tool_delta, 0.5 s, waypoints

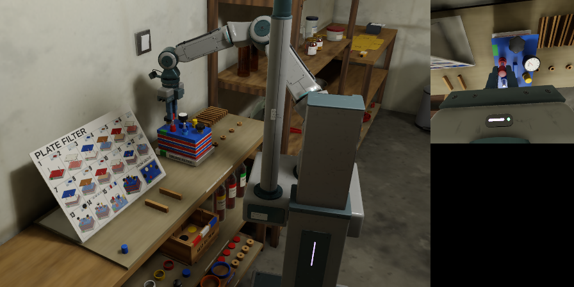R -167 638 1395, -1 100 0, 50 1 87, 17. Base. Camera 833, 0 48 88, 100 0 0

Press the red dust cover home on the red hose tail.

R500500520499501499483 B500500500
